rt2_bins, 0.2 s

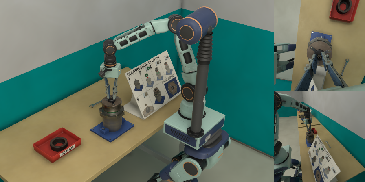R 385 260 229, -1 0 -100, 89 45 -1, 20. Base. Camera -790 1428 1259, 55 -65 -52, -76 -65 1

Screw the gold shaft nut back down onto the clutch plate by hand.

0 128 128 128 130 129 211 219 128 128 128
